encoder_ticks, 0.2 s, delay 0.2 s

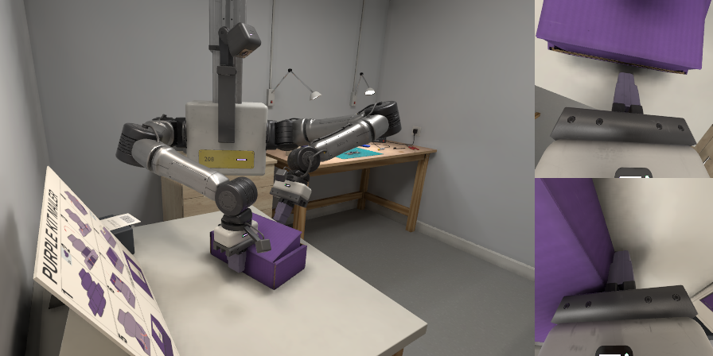R joints 95 2 -108 63 -77 76 -166, 606 39 25, 0 1 -100, 70 -72 -1, 0. L joints 116 49 -123 125 78 -42 35, 488 157 91, 37 -38 -85, -71 -70 0, 0. Torso joints 397. Base. Camera 1260 33 437, -95 10 -29, 9 99 4
3126,2073,819,2767,1174,2913,164,0,3363,2606,650,3467,2935,1568,2448,0,397,0,0,2048

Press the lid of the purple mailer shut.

3123,2070,811,2773,1166,2908,171,0,3380,2590,657,3453,2987,1543,2424,0,397,0,0,2048
